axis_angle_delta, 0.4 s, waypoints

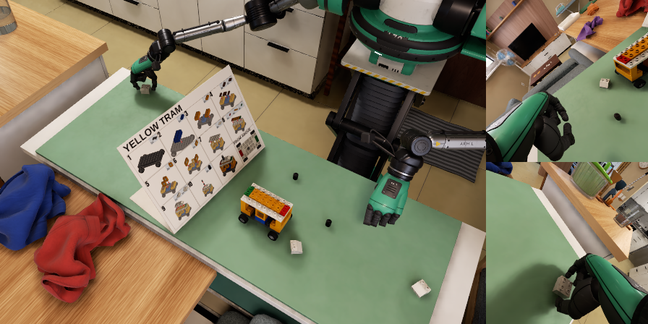R 342 -765 31, 0 -1 -100, 48 -88 1, 26, tips 15 18 124, 15 76 126, 6 43 75, -10 40 66, -21 39 60. L 501 146 142, 1 -1 -100, -100 -1 -1, 0, tips 18 -37 106, 18 -57 108, 7 -44 74, -9 -40 66, -21 -39 59. Base. Camera 1111 146 1017, -53 -33 -78, -53 85 0

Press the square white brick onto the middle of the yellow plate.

right position: 0.0 0.0 0.0; gripper: 1.8; thumb: 0.0 0.5 0.0; index: 0.0 -0.8 0.0; middle: 0.0 0.0 0.0; ring: 0.0 0.0 -0.1; little: 0.0 0.0 0.0
left position: 0.0 0.0 0.0; rotation: -0.25 -0.72 -0.65 0.1; thumb: 0.0 0.0 0.0; index: 0.0 0.0 0.0; middle: 0.0 0.1 0.0; ring: 0.0 0.0 0.0; little: 0.0 0.0 0.0
base: 0.0 0.0 0.0
